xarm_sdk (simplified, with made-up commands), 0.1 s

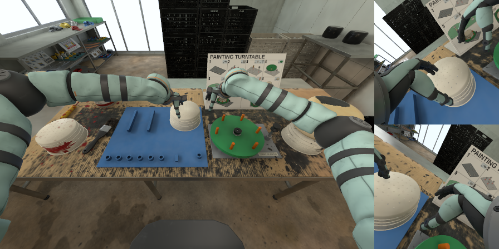R 625 -105 987, 2 28 -96, 100 -2 1, 72, tips 12 -3 105, 21 81 105, 6 81 106. L 582 34 988, 1 -26 -97, -100 5 -3, 72, tips 13 3 105, 20 -82 105, 5 -81 106. Base. Head 0 40. Camera 147 0 1363, 67 0 -74, 0 -100 0
right.set_servo_cartesian([625.0, -105.2, 986.6, 179.2, -16.1, 89.2])
right.set_gripper_position(758)
right.move_thumb(12.1, -3.2, 104.8)
right.move_index(20.5, 81.1, 105.4)
right.move_middle(5.5, 81.4, 105.6)
left.set_servo_cartesian([581.9, 34.3, 987.8, -178.5, -14.8, -93.0])
left.set_gripper_position(762)
left.move_thumb(12.8, 3.2, 104.8)
left.move_index(20.3, -81.7, 105.3)
left.move_middle(5.5, -81.5, 105.6)
base.move(0.0, 0.0, 0.0)
head.move(0.0, 40.1)

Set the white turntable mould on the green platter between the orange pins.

right.set_servo_cartesian([628.7, -87.6, 982.9, 179.9, -17.8, 86.0])
right.set_gripper_position(759)
right.move_thumb(12.2, -3.2, 104.8)
right.move_index(20.5, 81.3, 105.4)
right.move_middle(5.5, 81.6, 105.6)
left.set_servo_cartesian([612.6, 75.9, 986.6, -179.4, -16.8, -87.5])
left.set_gripper_position(760)
left.move_thumb(12.9, 3.4, 104.7)
left.move_index(20.2, -81.9, 105.3)
left.move_middle(5.4, -82.3, 105.4)
head.move(-0.1, 40.1)
